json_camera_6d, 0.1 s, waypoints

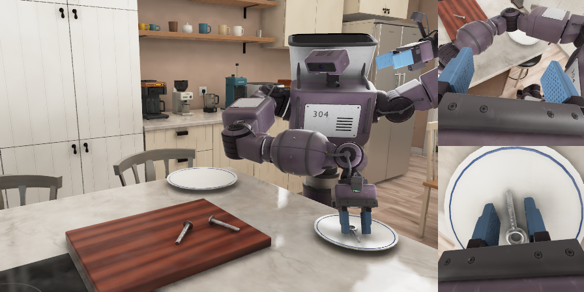R 326 197 839, -3 97 -25, -100 -1 9, 36. L 494 -246 1026, -95 29 7, 1 -21 98, 94. Camera 405, 0 -97 -22
{"right": {"position": [0.326, 0.197, 0.839], "rotation": [-0.085, -0.249, -0.965, -0.996, -0.006, 0.089], "gripper": 0.036}, "left": {"position": [0.494, -0.246, 1.026], "rotation": [-0.302, -0.933, -0.194, 0.012, -0.207, 0.978], "gripper": 0.094}}

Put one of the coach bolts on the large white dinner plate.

{"right": {"position": [0.303, 0.153, 0.828], "rotation": [-0.084, -0.249, -0.965, -0.996, -0.006, 0.088], "gripper": 0.036}, "left": {"position": [0.494, -0.247, 1.026], "rotation": [-0.306, -0.933, -0.189, 0.006, -0.200, 0.980], "gripper": 0.094}}
